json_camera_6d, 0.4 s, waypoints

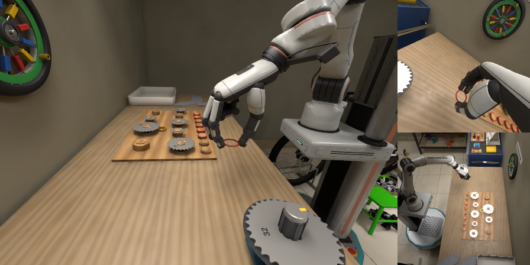R 82 17 450, -4 91 40, -100 -3 -3, 35, tips 21 37 177, 34 93 178, 9 94 178, -14 61 79, -32 59 72. Base. Camera 319, 3 -92 -39
{"arm": {"position": [0.082, 0.017, 0.450], "rotation": [0.016, 0.402, -0.915, -0.999, -0.033, -0.032], "gripper": 0.035, "thumb": [0.021, 0.037, 0.177], "index": [0.034, 0.093, 0.178], "middle": [0.009, 0.094, 0.178], "ring": [-0.014, 0.061, 0.079], "little": [-0.032, 0.059, 0.072]}, "base": [0.000, 0.000, 0.000]}

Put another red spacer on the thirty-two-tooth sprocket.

{"arm": {"position": [0.121, 0.053, 0.314], "rotation": [0.304, 0.385, -0.872, -0.952, 0.085, -0.294], "gripper": 0.021, "thumb": [0.022, 0.044, 0.175], "index": [0.033, 0.090, 0.177], "middle": [0.009, 0.091, 0.177], "ring": [-0.014, 0.061, 0.079], "little": [-0.031, 0.059, 0.072]}, "base": [0.000, 0.000, 0.000]}
